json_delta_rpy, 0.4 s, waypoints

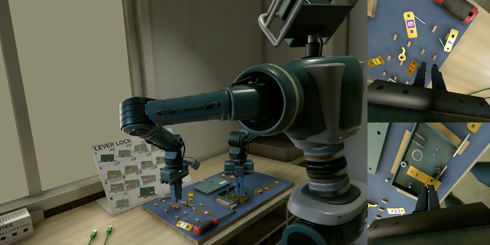R 300 19 68, 0 0 -100, -71 -70 0, 5. L 397 257 93, 0 -1 -100, -26 97 -1, 15. Base. Camera -350 806 550, 76 -62 -19, -64 -77 -7

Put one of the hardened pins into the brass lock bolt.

{"right": {"position": {"x": -0.6, "y": 1.3, "z": -2.4}, "rotation": {"roll": 0.1, "pitch": 0.0, "yaw": 0.2}, "grip": 0.00}, "left": {"position": {"x": -0.2, "y": 0.1, "z": 0.2}}, "base": {"forward": -0.2, "left": 0.1, "turn_left": 0.0}}
